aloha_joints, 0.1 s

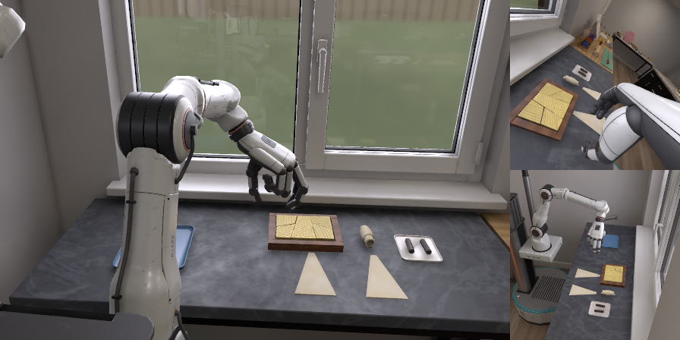R joints 2 14 90 -67 97 73, 600 -154 177, 1 0 -100, -10 -100 0, 65, tips 21 23 176, 34 110 178, 9 110 178, -14 57 94, -30 55 84. Torso joints 394. Base. Camera -429 -220 696, 91 10 -39, 12 -99 1
[0.035, 0.236, 1.578, -1.168, 1.685, 1.267, 0.48, 0.021, 0.023, 0.176, 0.034, 0.110, 0.178, 0.009, 0.110, 0.178, -0.014, 0.057, 0.094, -0.030, 0.055, 0.084, 0.394, 0.000, 0.000, 0.000]

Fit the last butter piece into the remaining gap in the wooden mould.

[0.035, 0.246, 1.570, -1.172, 1.696, 1.257, 0.48, 0.021, 0.023, 0.176, 0.034, 0.110, 0.178, 0.009, 0.110, 0.177, -0.014, 0.057, 0.094, -0.030, 0.056, 0.084, 0.394, 0.000, 0.000, 0.000]
